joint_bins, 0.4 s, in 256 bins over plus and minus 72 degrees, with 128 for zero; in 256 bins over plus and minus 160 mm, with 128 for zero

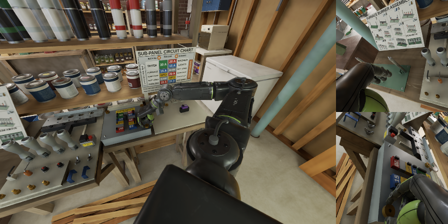R joints 81 100 -89 121 93 -45 -9, 371 -393 909, 1 1 -100, 89 45 1, 8, tips 9 31 124, 21 63 125, 6 44 70, -10 41 62, -22 41 56. L joints 101 30 -69 85 67 -95 49, 574 137 1145, 0 0 -100, -100 0 0, 96, tips 15 12 123, 21 -106 124, 4 -106 125, -13 -107 122, -28 -104 102. Torso joints 381. Base. Head -61 40. Camera 63 -76 1360, 37 -67 -64, -88 -48 0

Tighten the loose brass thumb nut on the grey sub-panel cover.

128 128 128 128 128 128 128 20 126 114 131 124 142 132 128 128 128 128 128 128 128 128 128 128 128 128 128 128 128 128 255 128 128 128 128 128 128 128 128 128 128 128 128 128 128 128 128 128 128 128 128 128
